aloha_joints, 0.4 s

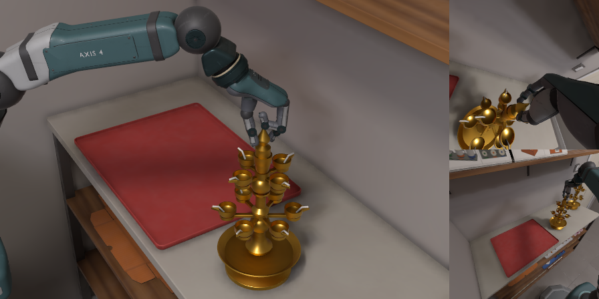R joints 36 23 57 63 0, 570 -355 314, 0 0 -100, 81 -59 0, 5, tips 7 31 125, 23 60 125, 7 44 70. Torso joints 491. Base. Camera -29 -1129 930, 46 70 -55, 83 -55 0
[0.632, 0.394, 0.999, 1.104, -0.002, 0.06, 0.007, 0.031, 0.125, 0.023, 0.060, 0.125, 0.007, 0.044, 0.070, 0.491, 0.000, 0.000, 0.000]

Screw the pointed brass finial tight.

[0.632, 0.392, 1.002, 1.102, -0.001, 0.00, 0.019, 0.045, 0.120, 0.018, 0.048, 0.121, 0.007, 0.044, 0.070, 0.491, 0.000, 0.000, 0.000]
